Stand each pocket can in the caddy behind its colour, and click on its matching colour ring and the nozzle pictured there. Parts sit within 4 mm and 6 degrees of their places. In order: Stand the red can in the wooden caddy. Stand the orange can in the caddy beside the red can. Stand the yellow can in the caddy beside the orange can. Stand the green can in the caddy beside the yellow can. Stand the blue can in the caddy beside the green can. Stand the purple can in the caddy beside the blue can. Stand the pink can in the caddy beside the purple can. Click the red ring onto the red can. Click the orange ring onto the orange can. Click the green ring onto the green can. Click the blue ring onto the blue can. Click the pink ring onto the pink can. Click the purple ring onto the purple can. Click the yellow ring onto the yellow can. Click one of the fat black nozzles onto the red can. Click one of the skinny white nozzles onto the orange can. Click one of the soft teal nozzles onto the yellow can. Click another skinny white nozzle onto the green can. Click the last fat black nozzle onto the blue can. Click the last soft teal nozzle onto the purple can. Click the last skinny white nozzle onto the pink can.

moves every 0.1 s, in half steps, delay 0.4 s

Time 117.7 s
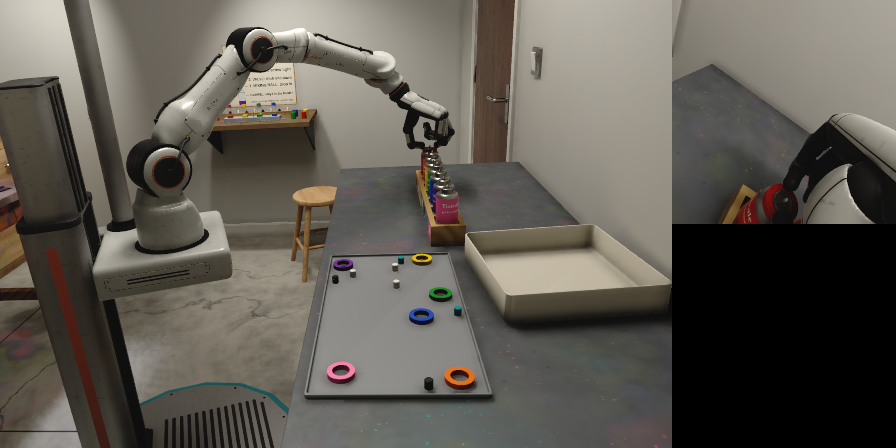C521 R567603652505600502600495494012t523542651i525589653m509563596r486558586l469557578e450518586

R493450454t500498500i500501500r500500503l500500502
R491450427t500501499r500500503l500500502
R489460404t500502499r500499502l501500502
R487472389i500499500
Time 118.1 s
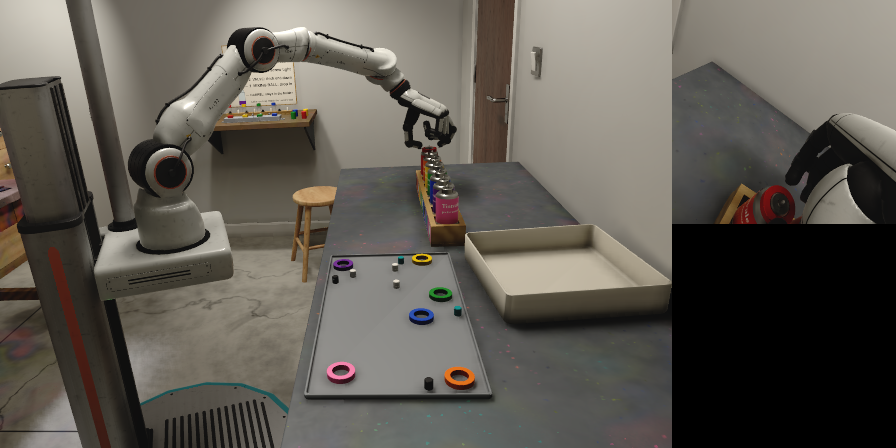C521 R566601651503600500600497494027t523533655i523601656m509562605r486558590l469556580e450518585

R487484385499504502500l501499501
R487492385499506502500
R488498387499508502500l500499501
R488500387499510502500
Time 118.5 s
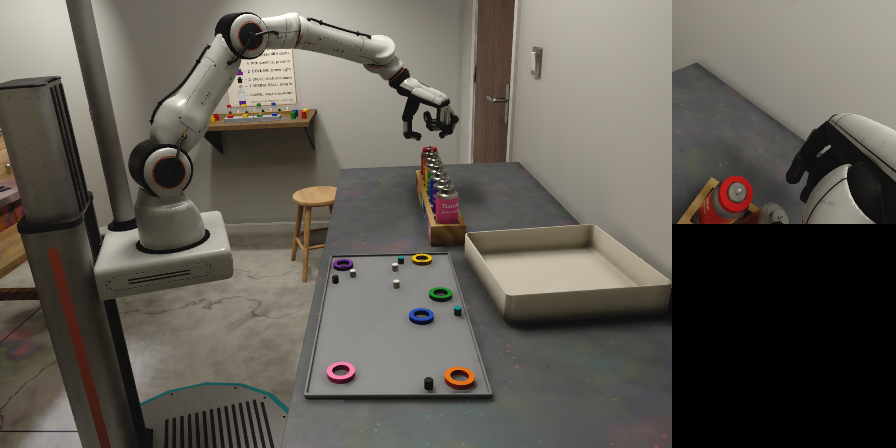C521 R565591638504600500600496494029t523531655i523602656m509561605r486558593l469557583e444508577

R488502387497512501500
R488504387498512499500
R488506387500512500500
R487508385499514502500
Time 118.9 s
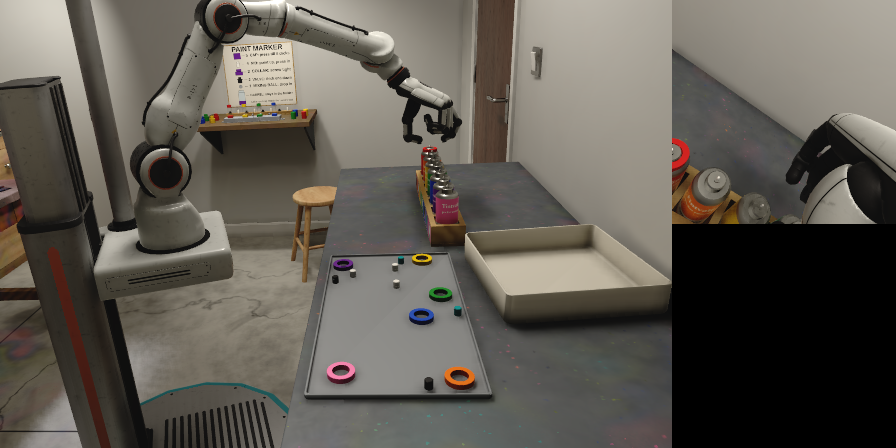C521 R562589616504600500600496491028t523532654i523601656m509561605r486557594l470556584e437499565

R486510387497514501500
R486510391497514501500
R487510389497514501500
R488512386498516499500
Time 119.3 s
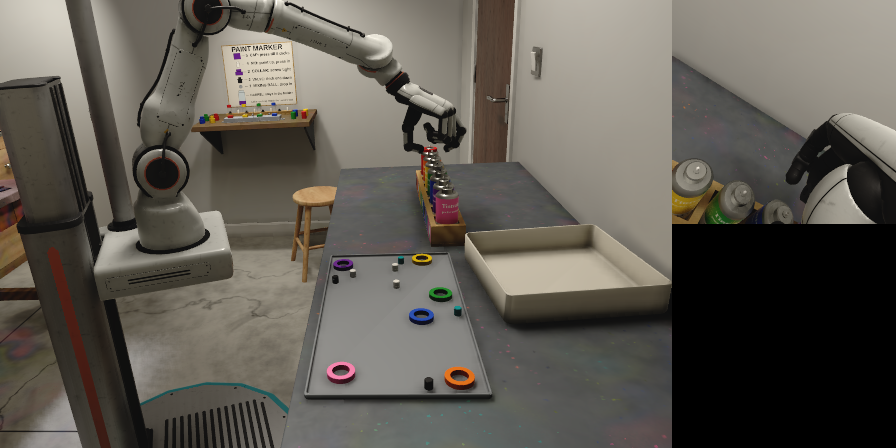C521 R559590589504600500598496482028t523532654i523601656m509561605r486557594l469555585e431495556

R488514387498516499500
R487512389497516501500
R487512389497516501500
R487516389498516499500
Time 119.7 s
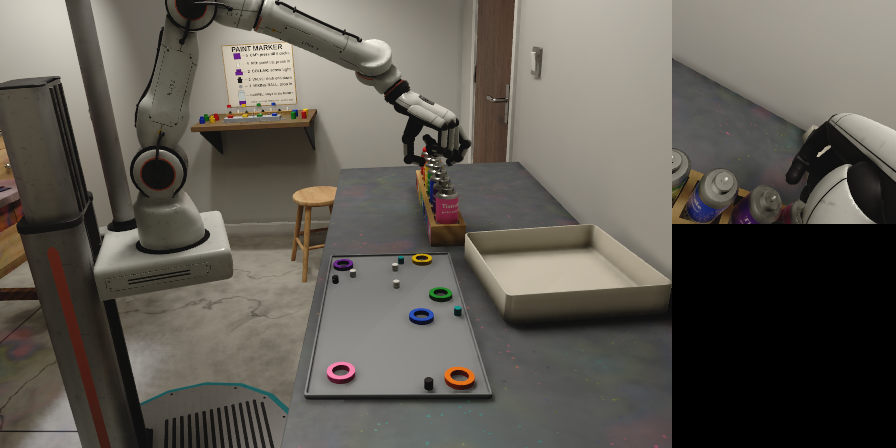C521 R557593565503600500596497472028t523532654i523601656m509561605r486557594l469555585e426492550

R488516387498516499500
R488516392498514499500
R486516391497516501500
R488516387497516501500
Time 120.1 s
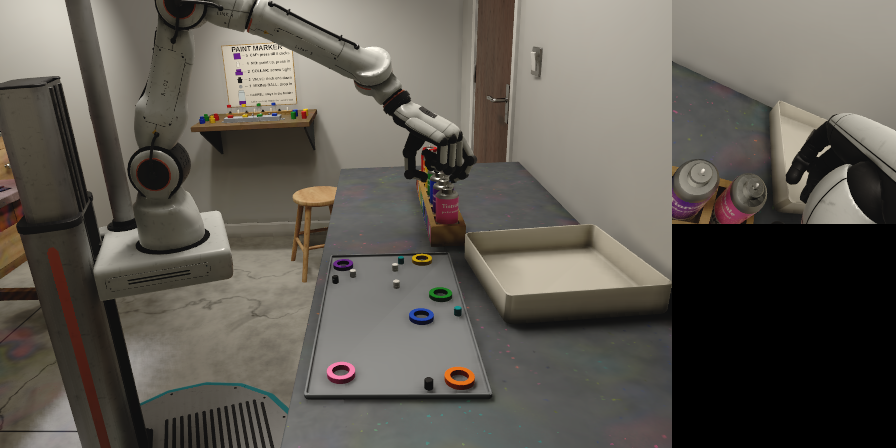C521 R554595544503600499593497462028t523532654i523601656m509561605r486557594l469555585e424492545

R488516390498516499500
R487516389498516499500
R486516391498514499500
R488518390498514499500
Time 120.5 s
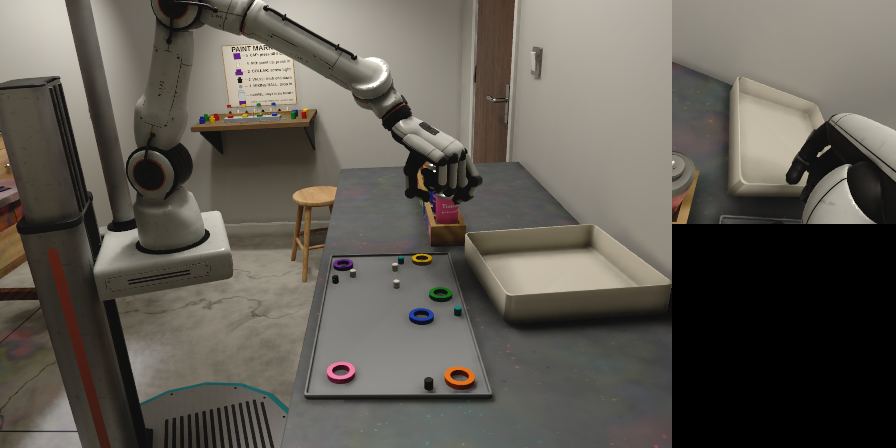C521 R552599520503600499588497452028t523532654i523601656m509561605r486557594l469555585e425492541

R488518390497514501500
R488518390497514501500
R489518393498512499500
R488520392496512498500
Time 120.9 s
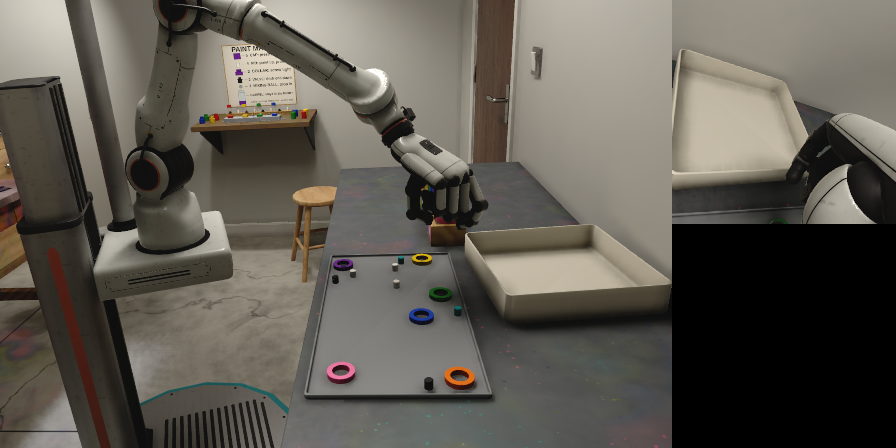C521 R549604493503600499581497441028t523532654i523601656m509561605r486557594l469555585e428493535

R488520392496512498500
R487522394498510499500
R488524392498508499500
R489526393496506498500
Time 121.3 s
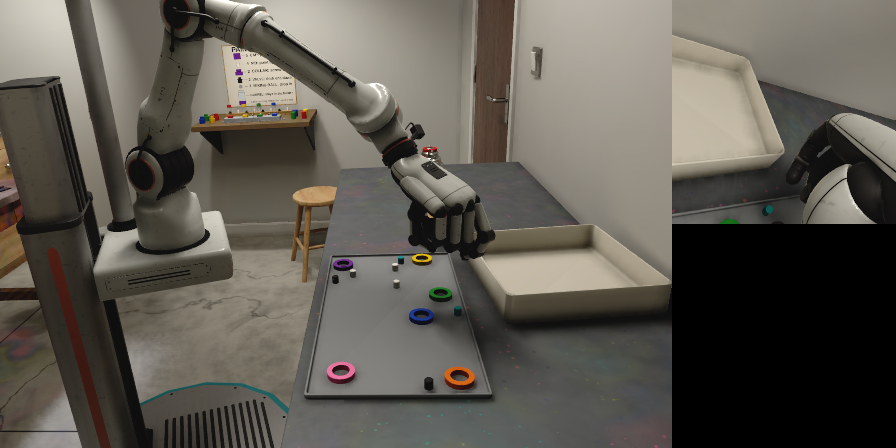C521 R546608469502600499575498434028t523532654i523601656m509561605r486557594l469555585e434497527

R489528393
R489532395
R489536404
R492538419
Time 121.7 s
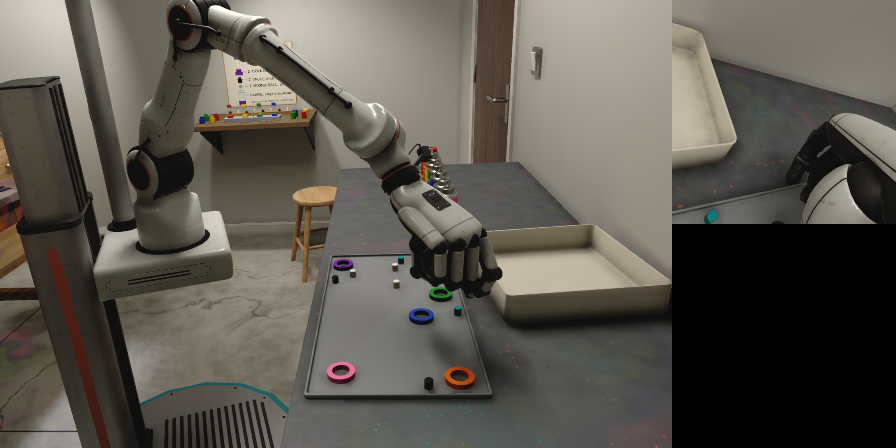C521 R543614445502600499570498428028t523532654i523601656m509561605r486557594l469555585e439502517

R496536445
R498528472
R500514491
R500502500
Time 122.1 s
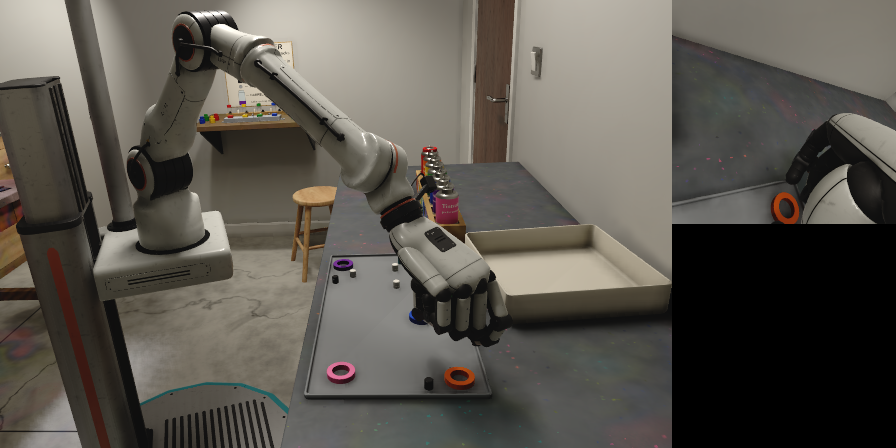C521 R541621423502600498569497427028t523532654i523601656m509561605r486557594l469555585e443511505

hold
hold
hold
hold
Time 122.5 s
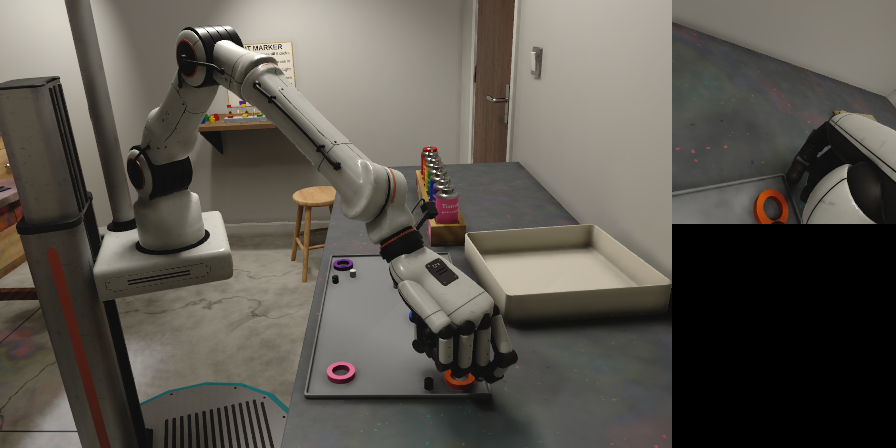C521 R540628415502600498569497427028t523532654i523601656m509561605r486557594l469555585e445516499

R498498504
R499498506
hold
hold
hold
